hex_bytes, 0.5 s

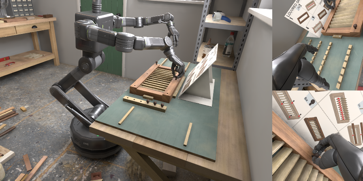R 289 467 1106, -5 99 -16, 95 0 -31, 7, tips 15 34 124, 24 55 125, 6 58 125, -10 43 56, -22 42 51. L 321 369 1581, 0 100 0, -44 0 90, 96, tips 15 12 123, 24 -106 124, 6 -106 125, -10 -40 66, -22 -39 60. Base. Camera 1333, 2 47 88, 100 -5 0

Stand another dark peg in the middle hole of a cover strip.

80B800804800800800E717FF78C81A80983E81480184B81A800800800800800800800800800800800800000800800800800800800800800800800800800800800800800800800
